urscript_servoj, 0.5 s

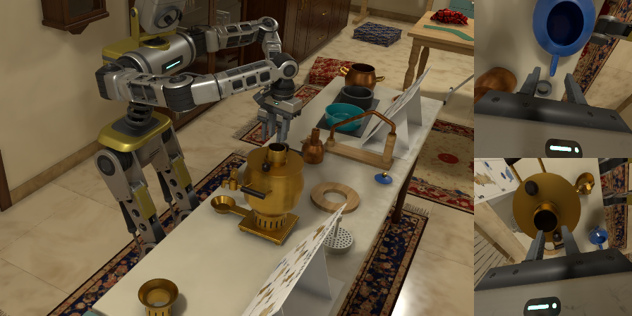R joints 101 14 -84 59 -86 104 147, 548 -92 329, 0 -1 -100, -98 20 -1, 33. L joints 100 58 -124 115 -96 65 -31, 378 258 94, -1 0 -100, -100 -2 1, 48. Torso joints 407. Base. Camera 1059 -1326 1056, -39 76 -52, 87 49 5
servoj([1.7657, 0.2487, -1.4599, 1.0251, -1.4987, 1.8067, 2.5644]) # right
rq_move(179) # right
servoj([1.7401, 1.0057, -2.1634, 2.0084, -1.6807, 1.1340, -0.5490]) # left
rq_move(144) # left
set_torso([0.407])
set_base([0.000, 0.000, 0.0000])

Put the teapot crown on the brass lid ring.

servoj([1.7720, 0.5910, -1.5043, 1.3017, -1.5183, 1.8337, 2.2014]) # right
rq_move(0) # right
servoj([1.7433, 1.0068, -2.1623, 2.0104, -1.6786, 1.1375, -0.5492]) # left
set_torso([0.405])
set_base([0.000, 0.000, 0.0001])
